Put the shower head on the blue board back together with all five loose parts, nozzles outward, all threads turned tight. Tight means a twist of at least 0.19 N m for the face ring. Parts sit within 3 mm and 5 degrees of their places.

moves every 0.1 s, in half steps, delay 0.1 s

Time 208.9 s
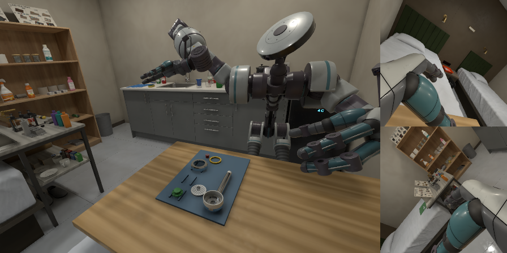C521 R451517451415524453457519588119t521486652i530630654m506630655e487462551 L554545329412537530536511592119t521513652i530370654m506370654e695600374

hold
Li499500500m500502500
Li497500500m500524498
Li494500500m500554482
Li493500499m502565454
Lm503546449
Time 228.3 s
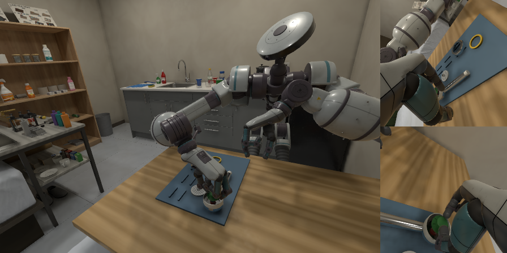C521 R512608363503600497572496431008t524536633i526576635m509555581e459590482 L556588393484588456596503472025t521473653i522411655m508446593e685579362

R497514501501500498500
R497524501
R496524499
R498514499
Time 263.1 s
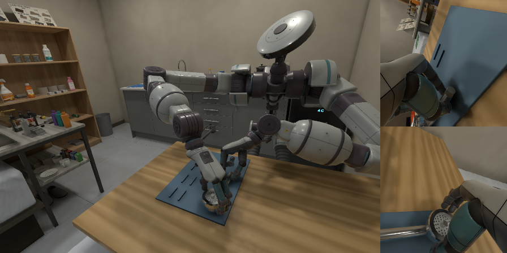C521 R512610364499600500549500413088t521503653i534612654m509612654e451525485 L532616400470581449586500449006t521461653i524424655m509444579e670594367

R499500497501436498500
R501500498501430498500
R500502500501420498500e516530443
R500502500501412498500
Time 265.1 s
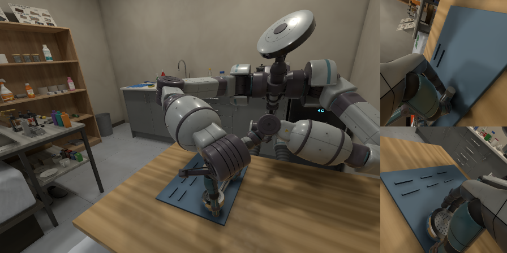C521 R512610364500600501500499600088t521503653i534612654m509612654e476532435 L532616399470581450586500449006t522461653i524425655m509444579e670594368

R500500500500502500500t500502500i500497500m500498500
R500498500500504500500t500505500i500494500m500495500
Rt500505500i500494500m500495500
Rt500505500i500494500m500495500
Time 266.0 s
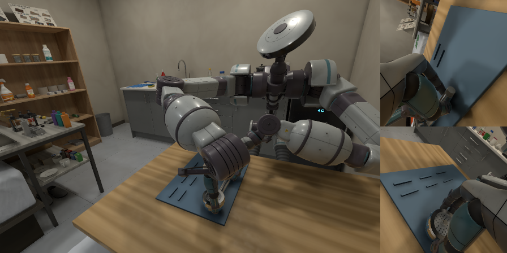C521 R512610364500600501501499600070t521512653i534603655m509603654e476532435 L532616399470581449586500449006t522461653i524425655m509444579e670594368

Rt501512499i499493499m500495499
R500500500500508500500t501516499i499491499m500492499
R500500500500522500500e495502504
R498500499500548500500t501516499i499490500m500492499
R498500499500572500500e477508528
R497500501498588499500
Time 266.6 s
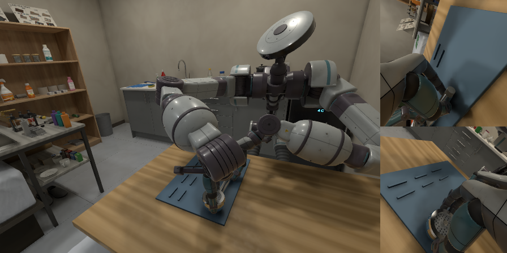C521 R512610364499600500524500597068t521513653i534602655m509602654e474534438 L532616399470581449586500449006t521461653i524425655m509444579e670595367

R497498501499596497500e459504552
R497500501499600497500
R497498501501600498500e449504574
R497498501499600497500
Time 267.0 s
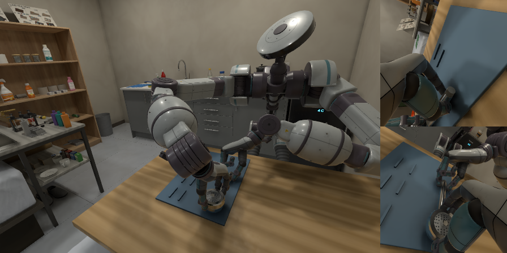C521 R512610364499600500579500562068t521513653i534602655m509602654e465535449 L532616399470581449586500449006t521461653i524425655m509444579e670595367

R497498501498600499500e448496590
R499498502498600499500e451488597
R499498502498600499500
R499498502497598498500e462480595
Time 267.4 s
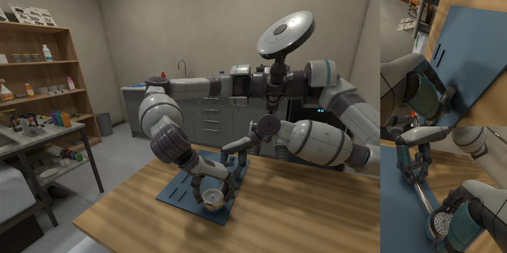C521 R512610364499600501600501505068t521513653i534602655m509602654e458534462 L532616399470581450586500449006t521461653i524425655m509444579e670595367

R500498500497596498500
R500498500497586498500e481460569 Le500500500
R500498500497574498500
R500498500497566501500e499444535
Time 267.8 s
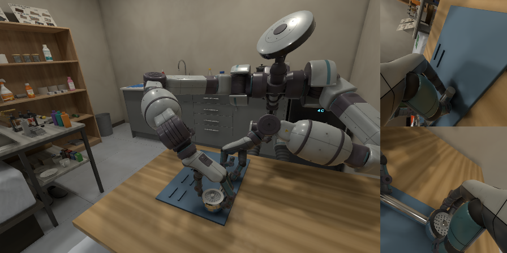C521 R512610364500600501578501438068t522513653i534602655m509602654e452526480 L532616399470581450586500449006t521461653i524425655m509444579e670595367

R500498500497562501500
R503498499500556500500
R502498501500552500500e503474509
R502500501500552500500e496506509
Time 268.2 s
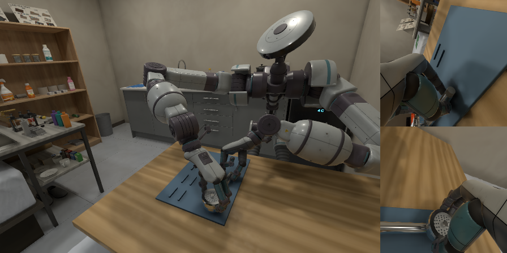C521 R512610364500600501546501411068t522513653i534602655m509602654e453516483 L532616399470581450586500449006t521461653i524425655m509444579e670595367

R502500501500556500500e490530512
R500500500500558500500e489544505
R500500500500560500500e491558496
R500498500500572500500e494562484 Le500498500
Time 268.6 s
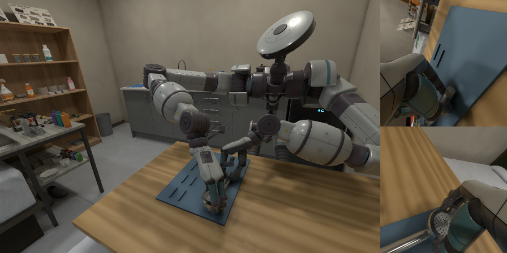C521 R512610364500600501509501400068t521513653i534602655m509602654e451525485 L532616400470581450586500449006t521461653i524425655m509444578e670594368

R500500500500586500500
R502504501502594501500
R503498499501598503500
R503500499503600502500e540490399
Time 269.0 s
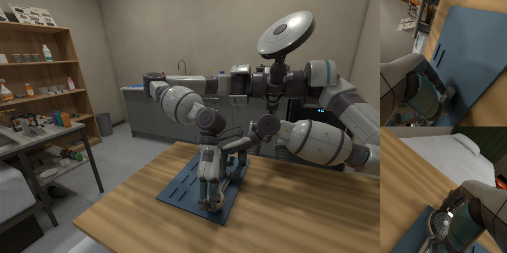C521 R512610364501600500452500412068t521513653i534602655m509602654e453530475 L532616399470581449586500449006t521461653i524425655m509444578e670595367

R503500499503600502500
R503500499503600502500e554482392 Le500500500
R503502499503600502500e558486397
R503500499504600501500t503517499i499491499e556492407
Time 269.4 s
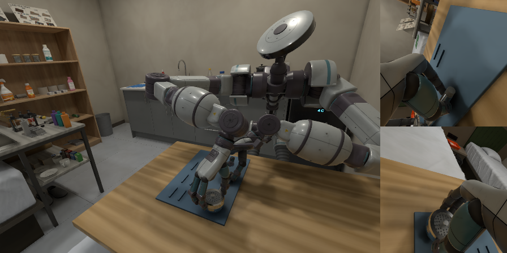C521 R512610364501600498407500464068t521513653i534602655m509602654e462528455 L532616399470581449586500449006t521461653i524425655m509444578e670594367

R503500499504600501500e561478414 Le500502500
R503502499506596502500e569444421 Lt503486496i502514495e501504498
R503500499506592502500e569430431
R503498499504572501500e557442449
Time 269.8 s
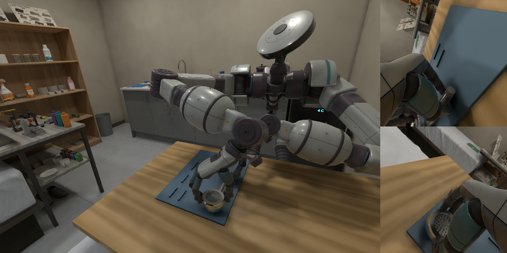C521 R512610364500600498403501523068t521513653i534601655m509602654e471523443 L532616399470581449586500449006t521461653i524425655m509444578e670595367

R502498501503546499500
R500498500503522499500e515486488
hold
hold
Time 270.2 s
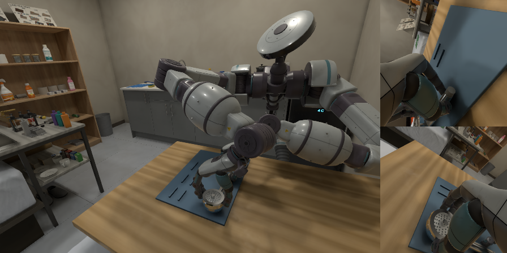C521 R512610364499600499417500556068t522513653i534602655m509602654e478516437 L532616399470581449586500449006t522461653i524425654m509444578e670595367

hold
R502500501501502498500t502511500i499494500m500495500
R500500500501504498500t500503500i500499500m500499500
R500500500500506500500t500499500i500501500m500501500
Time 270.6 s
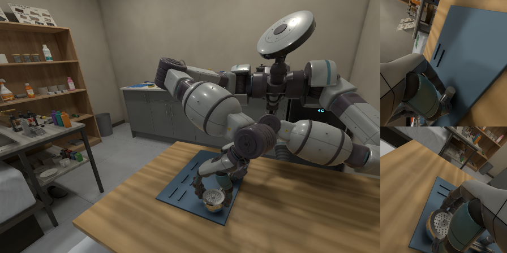C521 R512610364500600500418500557069t522512653i534602655m509602655e479516436 L532616399470581449586500449006t522461653i524425654m509444578e670595367

hold
R500500500500494500500t500499500i500501500m500501500
R500500500500482500500i500501500m500501500
R500500500500456500500t500496500i500504500m500504500
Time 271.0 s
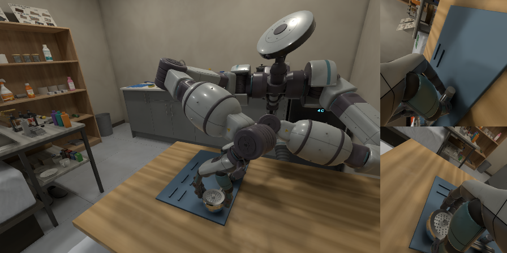C521 R512610364500600500417500556073t521511653i534604655m509604655e478516437 L532616399470581449586500449006t522461653i524425654m509444578e670595367

R502500501500430500500t500494500i500507500m500507500e479480532
R502498501500412500500t500493500i500507500m500507500
R501498503498406499500t500496500e461476560
R499500502498402499500
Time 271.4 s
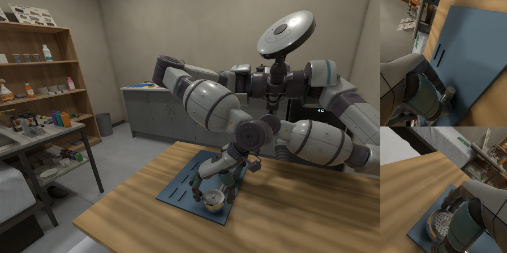C521 R512610364500600501401500510086t521504653i534611655m509611655e473512445 L532616399470581449586500449006t522461653i524425654m509444578e670595367

R499500502498402499500e437516585
R499500502498402499500
R497500501498402499500
R497498501497402498500e438542605
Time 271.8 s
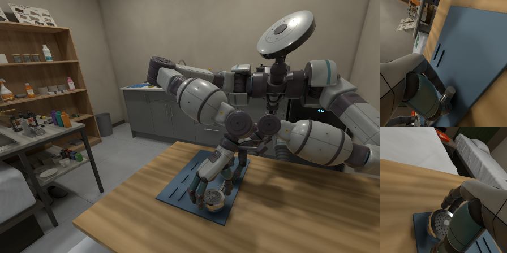C521 R512610364500600501416500445088t521503653i534612655m509612654e462515462 L532616399470581450586500449006t522461653i524425654m509444578e670595367

R497498501497402498500
R496500502497404498500
R497500501497406498500e468518582
R497500501499416497500
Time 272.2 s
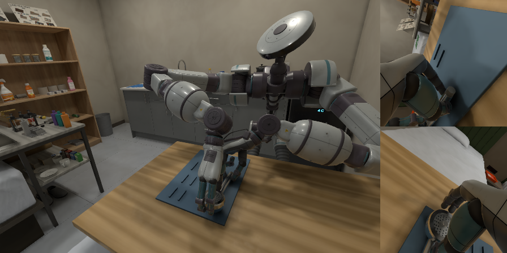C521 R512610364499600501470501405088t521503653i534612655m509612654e453521479 L532616400470581449586500449006t522461653i524425654m509444578e670595367

R498500499499428497500e488496540
R498500499499434497500
R498498499498438496500
R498500499499442497500
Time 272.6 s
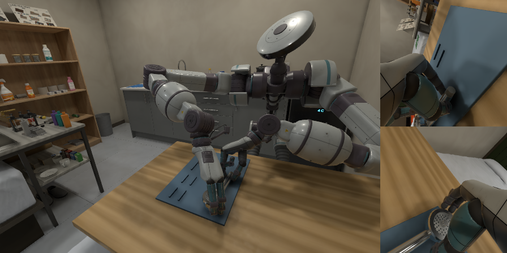C521 R512610364499600501521501402088t521503653i534612655m509612654e452521485 L532616399470581449586500449006t522461653i524425654m509444578e670595367

R497500498499444497500
R497500498501442498500
R498500499499440497500
R501500498499438497500
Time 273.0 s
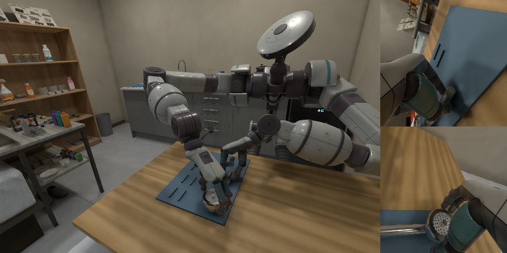C521 R512610364499600500558501418088t521503653i534612655m509612654e451527484 L532616399470581449586500449006t522461653i524425654m509444578e670595367

R499500497501434498500e505538467
R499500497500424500500
R501502498500414500500e519530434
R501504498503406499500
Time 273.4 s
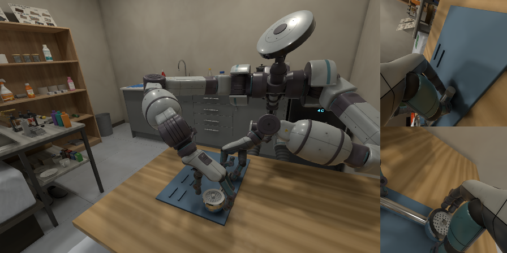C521 R512610364499600499590500456088t521503653i534612655m509612654e452535475 L532616400470581449586500449006t522461653i524425654m509444578e670594367

R502500497503404499500e536520409
R502500497502402501500
R501500498502402501500e548506405
R501500498502402504500
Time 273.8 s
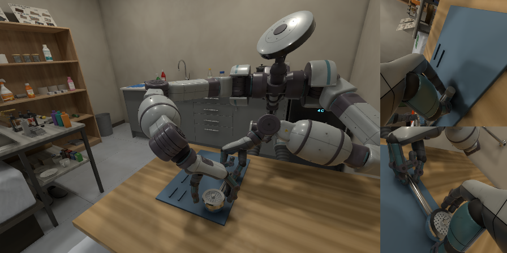C521 R512610364501600499598500522088t521503653i534612655m509612654e460539458 L532616399470581449586500449006t522461653i524425654m509444578e670595367

R503500499502404504500e553492415
R503502499502408504500
R501502498502420504500e543490442
R501502498502444504500
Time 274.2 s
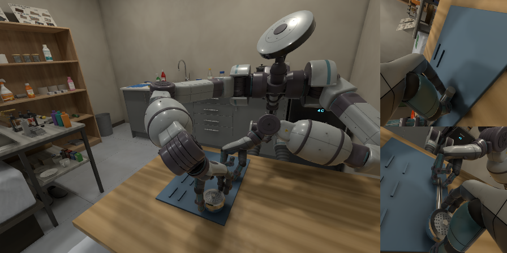C521 R512610364501600499564500577088t521503653i534612655m509612654e469538443 L532616399470581449586500449006t522461653i524425654m509444578e670594367

R500500500502470504500
R500500500501488503500
hold
hold
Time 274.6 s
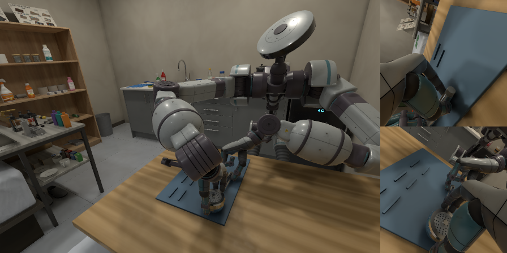C521 R512610364500600500547500588088t521503653i534612655m509612654e471537441 L532616399470581449586500449006t522461653i524425654m509444578e670594367

R500500500502502501500m500499500
R500500500500504500500t500504500i500497500m500496500
Ri500496500m500495500
R500500500500502500500t500504500i500496500m500495500
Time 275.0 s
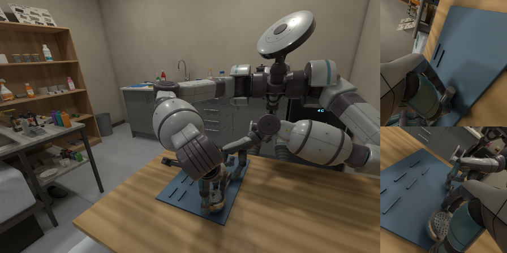C521 R512610363500600500548500588086t521504653i534611655m509610654e471537441 L532616399470581449586500449006t522461653i524425654m509444578e670594367

Rt500504500i500496500m500495500
Rt500504500i500496500m500495500
Rt500504500i500496500m500495500
Rt500504500i500501500m500501500
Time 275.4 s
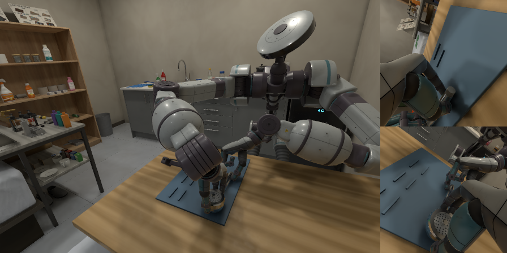C521 R512610363500600500549500587075t521509653i534606655m509605655e471538441 L532616399470581449586500449006t522461653i524425654m509444578e670595367

Rt500504500i500501500m500501500
Rt500504500
R500500500500508500500t500504500
R500500500500520500500t500502500i500499500m500498500
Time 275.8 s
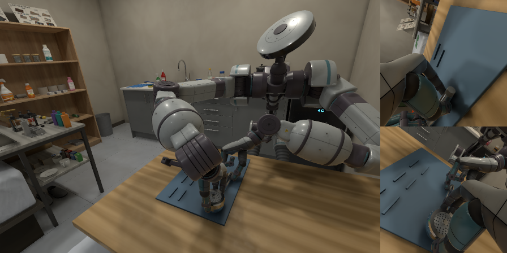C521 R512610363500600500550500586071t521514653i534606655m509605655e471538441 L532616399470581449586500449006t522461653i524425654m509444578e670594367

R499500502500546500500t501507499i500496500m500495499e479498529
R499500502500572500500t501513499i499493500m500492499
R499500502500590500500t501515499i499493500e454504566
R498500503499598497500t501516499i499492500m500492499e448500583
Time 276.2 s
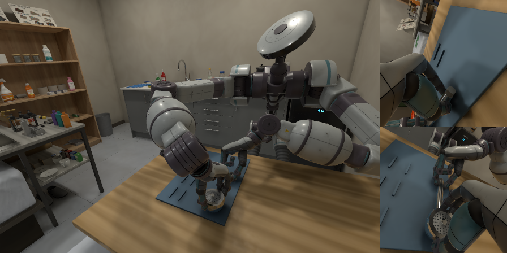C521 R512610363499600500582501557068t521515653i534604655m509603654e465538449 L532616399470581450586500449006t522461653i524425654m509444578e670595367

R499498502499600497500
R499498502499600497500t502516499e451494592
R501500503499600497500
R499498502497598498500e460480598
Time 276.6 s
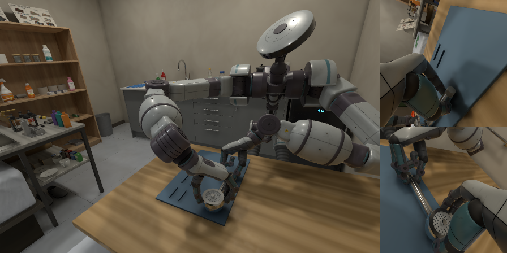C521 R512610364499600501600501490068t520515653i533604655m509602654e456537467 L532616400470581450586500449006t522461653i524425654m509444578e670595367

R501498503497592498500
R501498503497588498500
R503500502498578499500e484464557
R502500501498568499500
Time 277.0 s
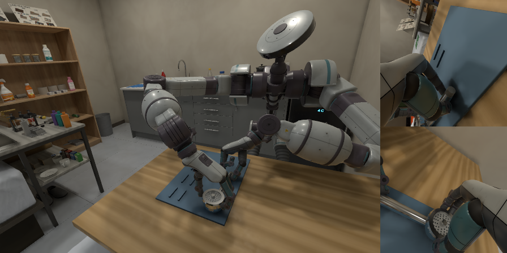C521 R512610364499600501576501435068t520515653i534604655m509603654e451531481 L532616400470581450586500449006t522461653i524425654m509444578e670594367

R502500501498562499500e499454528
R502500501498560499500 Lt501486496
R503500502498558499500e502472511
R503500502500556500500e497498512
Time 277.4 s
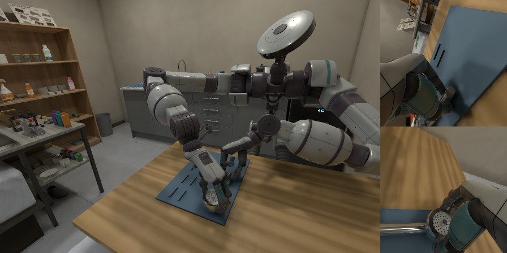C521 R512610364500600501542501409068t521515653i534604655m509603654e451523485 L532616400470581449586500449006t522461653i524425654m509444578e670594367

R502500501499558502500e492526512
R502502501499564502500e491552503 Le501502498
R502500501499570502500e494556491 Le502498501
R500500500499578502500
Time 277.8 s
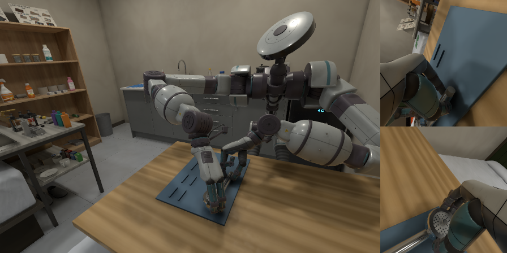C521 R512610364500600501500501400068t521515653i534604655m509603654e450531485 L532615399470581449586500449006t522461653i524425654m509444578e670594367

R503502499499588502500
R504500498499596502500e522500426
R502502497502598501500 Le502500501
R501500498502600501500t503516498
